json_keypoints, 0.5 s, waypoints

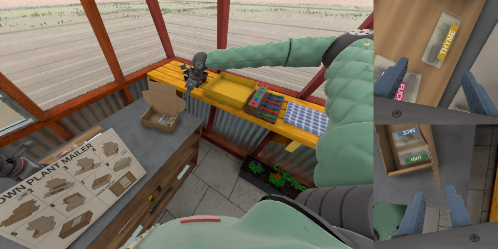R 774 -163 1045, 16 28 -95, 84 -54 -2, 30. L 498 525 915, 28 -20 -94, -59 -81 0, 76. Base. Head -13 47. Camera 137 -14 1481, 66 -15 -74, -22 -98 0
{"right": {"points": [755.0, -197.3, 1158.2, 752.8, -149.8, 1045.3, 795.0, -176.6, 1044.3]}, "left": {"points": [464.2, 549.6, 1028.0, 469.6, 486.4, 915.4, 526.0, 563.8, 915.4]}, "base": [0.0, 0.0, 0.000], "head": [-0.221, 0.822]}

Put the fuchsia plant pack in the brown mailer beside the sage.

{"right": {"points": [756.0, -197.7, 1157.1, 753.9, -150.1, 1044.2, 796.1, -176.9, 1043.1]}, "left": {"points": [380.8, 665.3, 1010.6, 384.8, 602.2, 897.9, 442.4, 678.8, 897.8]}}
